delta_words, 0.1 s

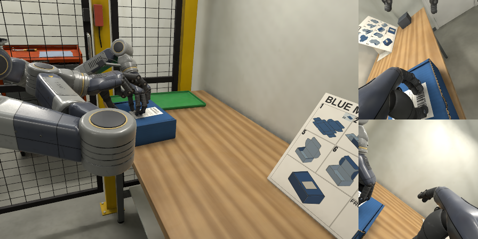R -134 267 729, 56 76 32, 66 -64 38, 96, tips 15 -12 123, 24 106 124, 7 106 126, -10 41 65, -22 39 60. L -146 376 922, 0 100 0, -65 0 76, 30, tips 15 -25 125, 24 -69 125, 6 -69 126, -10 -41 66, -22 -39 59. Base. Camera 1321, 2 40 91, 100 -6 0

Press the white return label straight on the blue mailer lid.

R right 1 down 1 away 1 tipaway 0t500499500i500500500m500500500r500500500l500500500 L down 11 tipaway 0 close 1t500500500i500500501r500500500l500500499 B500500500
